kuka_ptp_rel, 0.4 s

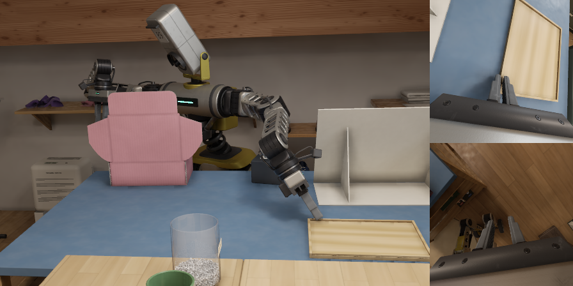R joints 93 83 -56 138 -69 109 -122, 275 -297 140, 16 -1 -99, -1 -100 0, 30. L joints 100 54 -125 32 -99 70 -75, 476 718 24, -4 58 -81, 85 44 27, 6. Torso joints 274. Base. Camera 1634 1267 537, -78 -58 -24, -59 81 -4

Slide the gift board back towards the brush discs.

L: PTP_REL {A1 -6.21, A2 -2.73, A3 0.75, A4 -12.73, A5 0.70, A6 -4.61, A7 -5.07}
L: GRIP(0.0)
